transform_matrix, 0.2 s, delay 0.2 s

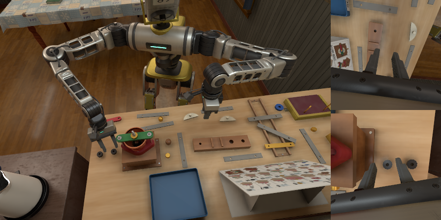R 519 -150 68, 35 24 -91, 57 -82 0, 44. L 349 251 222, 0 0 -100, -97 -23 0, 29. Base. Camera 776 206 827, -55 -16 -82, -22 97 -4
right matrix: 0.745 0.570 0.346 0.519 0.517 -0.821 0.240 -0.150 0.422 0.000 -0.907 0.068; gripper: 0.044
left matrix: 0.233 -0.972 0.002 0.349 -0.972 -0.233 -0.002 0.251 0.002 -0.001 -1.000 0.222; gripper: 0.029
base: 0.000 0.000 0.000

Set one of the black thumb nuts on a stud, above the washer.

right matrix: 0.745 0.569 0.347 0.519 0.516 -0.822 0.240 -0.149 0.422 0.000 -0.907 0.062
left matrix: 0.232 -0.973 0.000 0.350 -0.973 -0.232 0.001 0.250 -0.001 0.000 -1.000 0.222
